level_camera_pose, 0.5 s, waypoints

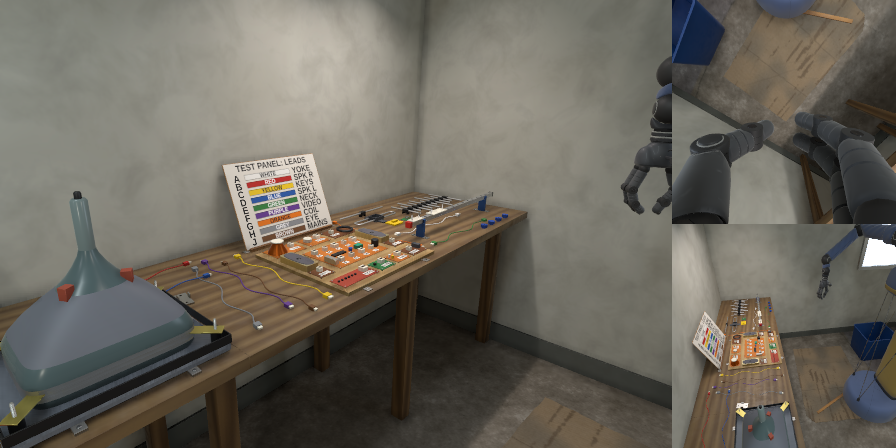R 876 293 1147, -1 100 0, -98 -1 21, 26, tips 0 -25 176, 15 23 178, -15 23 178. Base. Camera 1232, 0 29 96, 100 0 0
R719573537499600500402499521026t500500500i500500500m500500500 B500500500

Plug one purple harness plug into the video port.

R719573536499600500402499521026 B506492521
